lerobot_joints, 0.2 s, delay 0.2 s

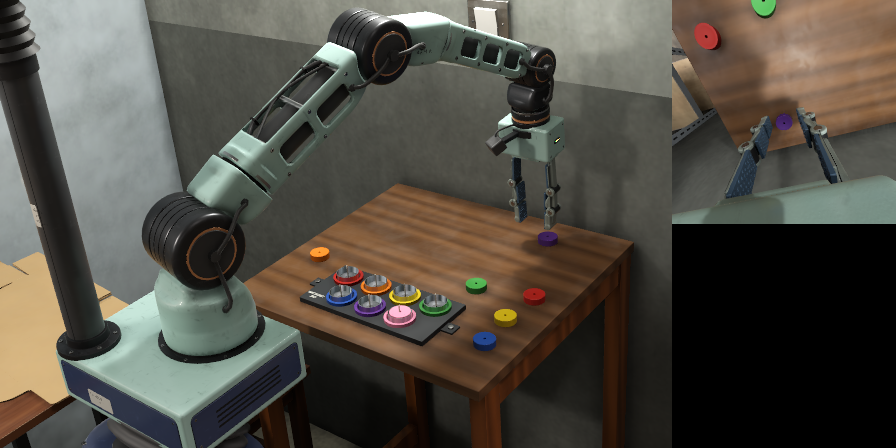R joints 15 55 6 62 -4 60 -10, 675 -132 73, 6 1 -100, 0 100 1, 46. Torso joints 341. Base. Camera -661 -924 882, 64 61 -46, 65 -76 -11
{"j1.pos": 14.9, "j2.pos": 54.6, "j3.pos": 5.7, "j4.pos": 61.8, "j5.pos": -4.0, "j6.pos": 60.4, "j7.pos": -10.1, "grip.pos": 33, "t1.pos": 341.2, "forward.pos": 0.0, "left.pos": 0.0, "turn_left.pos": 0.0}

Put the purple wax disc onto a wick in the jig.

{"j1.pos": 14.4, "j2.pos": 61.4, "j3.pos": 5.6, "j4.pos": 50.9, "j5.pos": -4.1, "j6.pos": 63.5, "j7.pos": -10.5, "grip.pos": 33, "t1.pos": 341.3, "forward.pos": 0.0, "left.pos": 0.0, "turn_left.pos": 0.0}
